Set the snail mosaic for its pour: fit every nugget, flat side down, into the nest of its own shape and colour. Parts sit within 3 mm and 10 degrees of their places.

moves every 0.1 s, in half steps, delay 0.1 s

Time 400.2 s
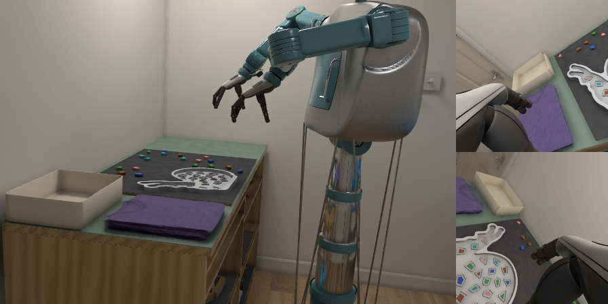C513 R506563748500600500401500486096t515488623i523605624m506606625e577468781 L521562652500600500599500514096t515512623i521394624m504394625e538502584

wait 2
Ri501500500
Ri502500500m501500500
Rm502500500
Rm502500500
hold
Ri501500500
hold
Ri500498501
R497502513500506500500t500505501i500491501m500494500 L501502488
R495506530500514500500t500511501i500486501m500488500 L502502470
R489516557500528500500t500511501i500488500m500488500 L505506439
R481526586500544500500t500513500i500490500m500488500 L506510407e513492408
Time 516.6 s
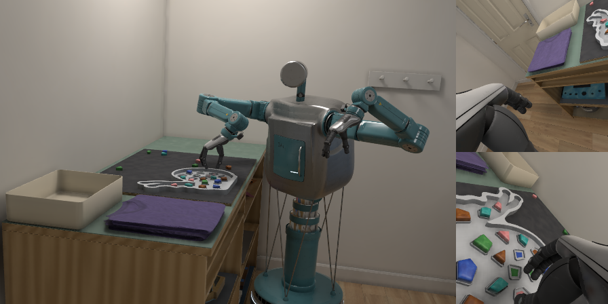C513 R489626745500600500400500497032t514524624i524570626m506571625e481569808 L599588654500600500580500560096t515512623i521394624m504394625e679577683

R468484613500548500500t501500500e497444573
R466496614502550499500e500458574 Le500500500
R466502614502550499500e499474577
R468508613502550499500e499494581 Le501496502
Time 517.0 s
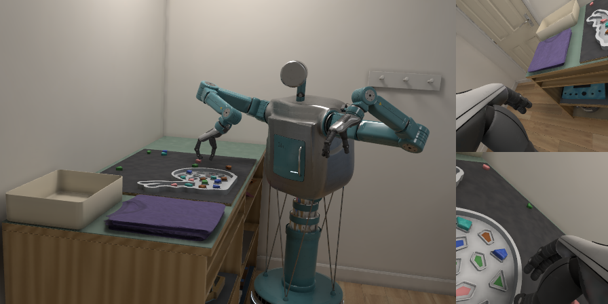C513 R482623769500600499405500532032t515523624i524570626m506570625e480556824 L599588654500600500580500560096t515512623i521394624m504394625e679577683

R468512613502548499500e501508585
R472514595502540499500
R481510564502528499500
R490506537503516501500
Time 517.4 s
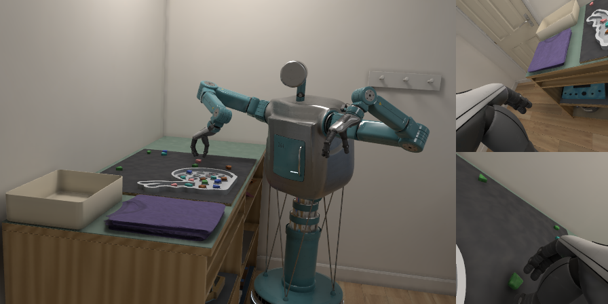C513 R475626791500600499420501560032t515523624i524570626m506570625e480557842 L599588655500600500580500560096t515512623i521394624m504394625e679576683

hold
R499502503500502500500
hold
hold
R487520496
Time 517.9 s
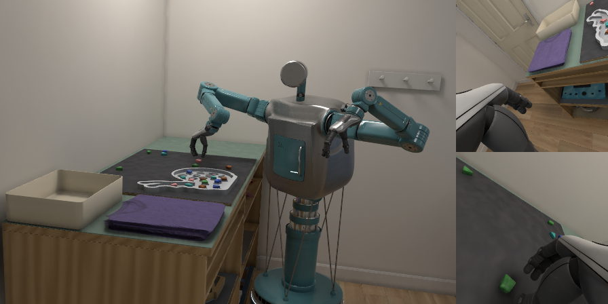C513 R474626794500600500423500564032t515523624i524570626m506570625e480558845 L599588654500600500580500560096t515512623i521394624m504394625e679576683

R476540492
R481550494
R490546498t500503500i500496500m500497500
R497532499t500505500i500494500m500495500
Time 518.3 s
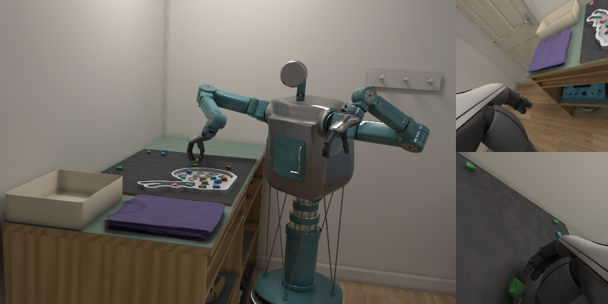C513 R471633793500600500423500564032t515523624i524570626m506570625e479562843 L599588654500600500580500560096t515512623i521394624m504394625e679576683

R499518498t500505500i500494500m500495500
R500508500t500505500i500495500m500494500
Rt500505500
R500500500t500503499i500498499m500499499
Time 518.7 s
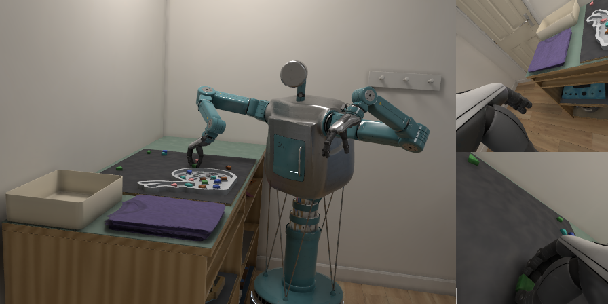C513 R470638792500600500423500564021t515528625i524564626m506565626e479564842 L599588654500600500580500560096t515512623i521394624m504394625e679576683

Rt500504499i499498499m500499499
R500498500t500506499i499495499m500497499
R500482500t500506499m500496499
R501466497503500501500e504476498
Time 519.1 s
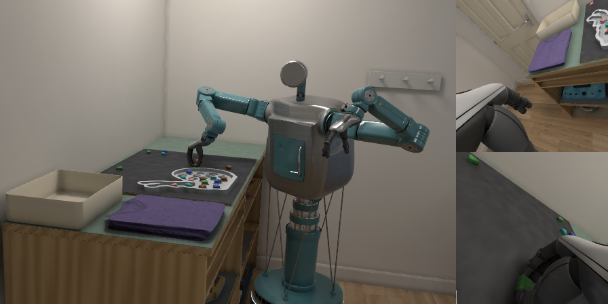C513 R470638793500600500423500564020t515529625i524563625m506564625e479564843 L599588654500600500580500560096t515512623i521394624m504394625e679576683

R503456483503490501500
R507452465500474500500
R511454438500454500500
R517460415500436500500
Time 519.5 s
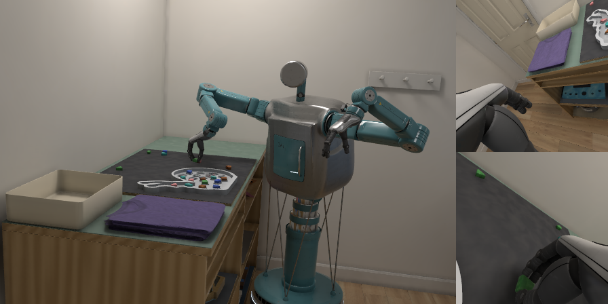C513 R471629789500600500418500557019t515529625i524563626m507563625e480559842 L599588654500600500580500560096t515512623i521394624m504394625e679576683

R520476402500428500500e502478461
R520490400500426500500e501486459
R519498401500426500500e500494464
R519504401499424498500e500500469
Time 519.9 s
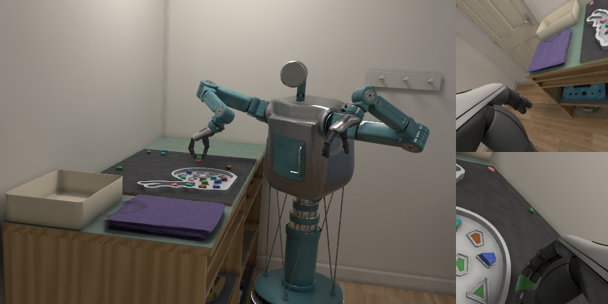C513 R476624769499600501400499510019t515529625i524563626m507563625e480555833 L599588654500600500580500560096t515512623i521394624m504394625e679576683

R520510402499426498500e498504470
R518512408497432499500
R514510430497448499500
R508508455497466499500
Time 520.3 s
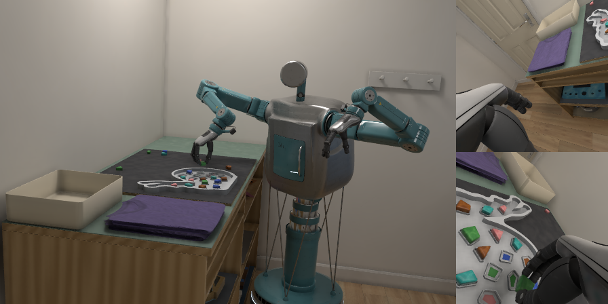C513 R480625748500600501410500457019t515529625i524562626m507563625e480555825 L599588654500600500580500560096t515512623i521394624m504394625e679576683

R504504478497482499500
hold
hold
hold
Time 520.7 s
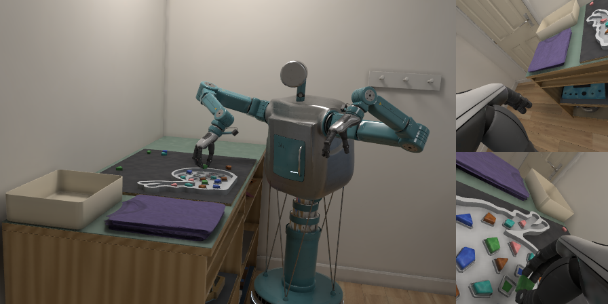C513 R481626742500600500418500443019t515529625i524562626m507563625e480557824 L599588654500600500580500560096t515512623i521394624m504394625e679576683

R500522491500504500500
R500542482500506500500
R499544485500506500500
R498534492e500514482
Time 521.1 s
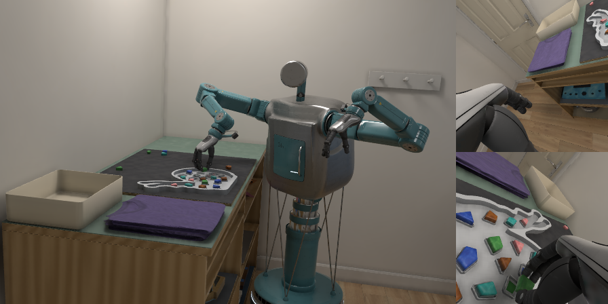C513 R482630740500600500417500445019t515529625i524562626m507563625e480559821 L599588654500600500580500560096t515512623i521394624m504394625e679576683

R499522498
R499516498t502507498i500497499m500498499
R499512498
R500510500
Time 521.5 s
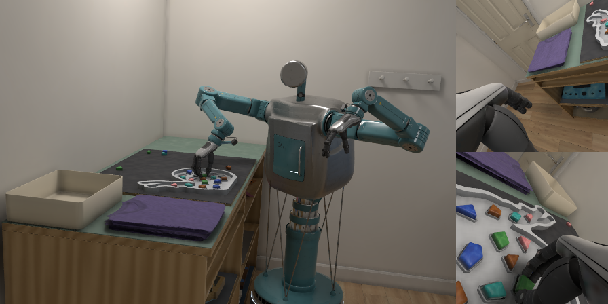C513 R481636739500600500416500446019t515529625i524563626m507563625e480562818 L599588654500600500580500560096t515512623i521394624m504394625e679576683

hold
hold
Rt500505499
Rt500502500i500499500m500500501
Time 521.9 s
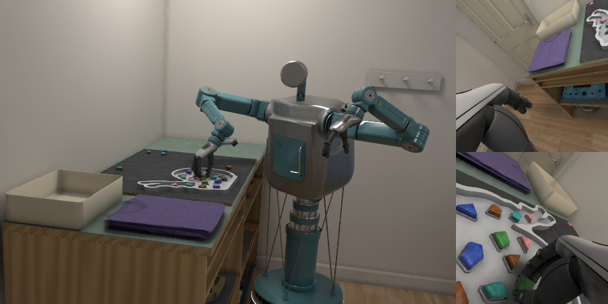C513 R481636739499600500416499446019t516528625i524562626m507562624e480562818 L599588655500600500580500560096t515512623i521394624m504394625e679576683

Rt500499500i500501500m500501500
Rt500499500i500502500m500502500
Rt500498500i500502500m500503500
Rt500498500i500503500m500504501
